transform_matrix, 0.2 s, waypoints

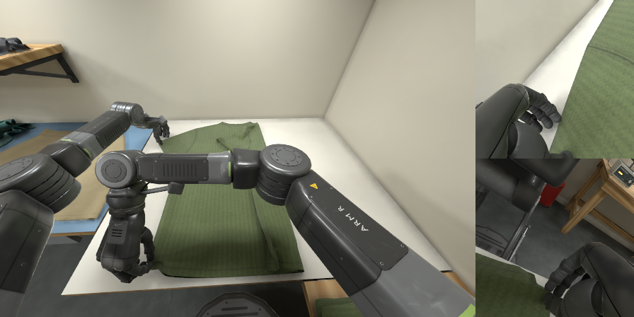R 265 193 52, -4 -4 -100, -99 14 3, 0, tips 16 41 123, 20 56 125, 5 56 125, -12 51 122, -28 53 110. L 765 307 20, 6 5 -100, -98 18 -5, 38, tips 15 -20 125, 21 -73 126, 4 -73 126, -13 -74 121, -28 -76 109. Base. Head -3 35. Camera 161 -2 473, 71 -4 -70, -5 -100 1
right matrix: -0.140 -0.989 -0.039 0.265 -0.989 0.142 -0.045 0.193 0.050 0.032 -0.998 0.052; gripper: 0.000; thumb: 0.016 0.041 0.123; index: 0.020 0.056 0.125; middle: 0.005 0.056 0.125; ring: -0.012 0.051 0.122; little: -0.028 0.053 0.110
left matrix: -0.175 -0.983 0.056 0.765 -0.983 0.177 0.046 0.307 -0.055 -0.047 -0.997 0.020; gripper: 0.038; thumb: 0.015 -0.020 0.125; index: 0.021 -0.073 0.126; middle: 0.004 -0.073 0.126; ring: -0.013 -0.074 0.121; little: -0.028 -0.076 0.109
base: 0.000 0.000 0.000
head: -0.052 0.618

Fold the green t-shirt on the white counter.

right thumb: 0.017 0.049 0.119; index: 0.021 0.049 0.123; middle: 0.005 0.053 0.123; ring: -0.012 0.052 0.122
left matrix: -0.167 -0.985 0.046 0.764 -0.985 0.169 0.046 0.308 -0.053 -0.038 -0.998 0.008; index: 0.021 -0.073 0.125; little: -0.027 -0.076 0.109
head: -0.051 0.620
